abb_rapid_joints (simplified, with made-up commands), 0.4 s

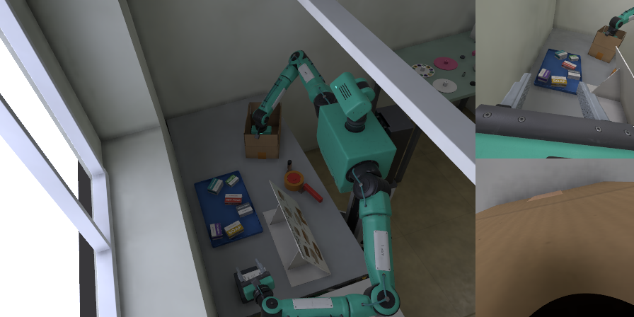R joints 76 92 -110 124 70 -63 -35, 347 -470 75, -1 0 -100, 95 -31 0, 55. L joints 42 69 -39 86 147 -70 99, 599 384 331, 21 -94 -26, -98 -21 -1, 70. Torso joints 691. Base. Camera 641 981 1635, -6 -66 -75, -98 19 -8
T_ROB_R: MoveAbsJ [76.1,91.6,-109.9,123.8,70.0,-62.5,-35.0], v10, fine, tool0;
T_ROB_R: g_MoveTo 54.6;
T_ROB_L: MoveAbsJ [41.9,69.1,-38.6,86.0,146.7,-70.4,99.3], v10, fine, tool0;
T_ROB_L: g_MoveTo 69.9;
Set_torso [690.8];
Set_base [0.0,0.0,0.0];

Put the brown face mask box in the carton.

T_ROB_R: MoveAbsJ [71.4,87.3,-112.4,119.6,66.1,-56.0,-32.2], v150, fine, tool0;
T_ROB_R: g_MoveTo 69.8;
T_ROB_L: MoveAbsJ [41.8,69.2,-38.5,86.1,146.8,-70.4,99.2], v10, fine, tool0;
Set_base [0.0,0.1,0.0];
